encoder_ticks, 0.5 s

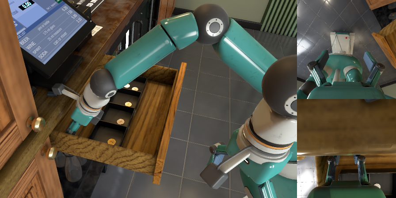R joints 26 38 82 -50 32 52, 586 -520 31, 33 -32 -89, -70 -71 0, 37. L joints -43 38 74 -14 83 47, 433 -73 244, 0 0 -100, 0 -100 0, 96. Torso joints 485. Camera 715 33 650, -44 -61 -66, -85 52 9
2342,2482,2986,1477,2407,2644,37,1555,2476,2884,1883,2993,2580,96,485

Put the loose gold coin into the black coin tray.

2351,2496,2967,1485,2403,2626,37,1556,2477,2884,1883,2994,2580,96,485
